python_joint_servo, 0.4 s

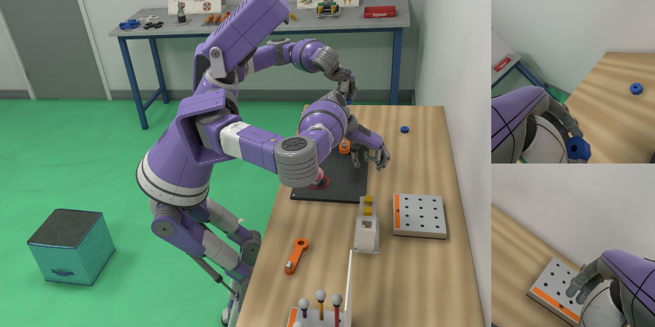R joints 127 56 -96 128 -123 86 -92, 489 -180 171, 0 0 -100, 97 -23 0, 45, tips 15 17 125, 24 77 125, 6 77 126, -10 40 66. L joints 106 52 -73 119 50 -113 105, 506 242 169, 2 0 -100, -64 -76 -1, 22, tips 16 -28 124, 24 -66 125, 6 -65 125, -10 -42 56. Torso joints 407. Base. Camera 216 -1323 970, -6 83 -55, 99 -1 -12
right.servo_j([2.209, 0.973, -1.680, 2.236, -2.141, 1.494, -1.613])
right.gripper.move(0.045)
right.move_thumb(0.015, 0.017, 0.125)
right.move_index(0.024, 0.077, 0.125)
right.move_middle(0.006, 0.077, 0.126)
right.move_ring(-0.010, 0.040, 0.066)
left.servo_j([1.851, 0.903, -1.273, 2.084, 0.873, -1.978, 1.837])
left.gripper.move(0.022)
left.move_thumb(0.016, -0.028, 0.124)
left.move_index(0.024, -0.066, 0.125)
left.move_middle(0.006, -0.065, 0.125)
left.move_ring(-0.010, -0.042, 0.056)
torso.move(0.407)
base.move(0.000, 0.000, 0.000)

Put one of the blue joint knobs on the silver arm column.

right.servo_j([2.209, 0.973, -1.682, 2.236, -2.141, 1.492, -1.612])
right.move_middle(0.006, 0.076, 0.125)
left.servo_j([2.267, 0.590, -1.735, 1.941, 1.331, -2.016, 2.494])
left.gripper.move(0.008)
left.move_thumb(0.018, -0.052, 0.115)
left.move_index(0.022, -0.053, 0.121)
left.move_middle(0.005, -0.054, 0.120)
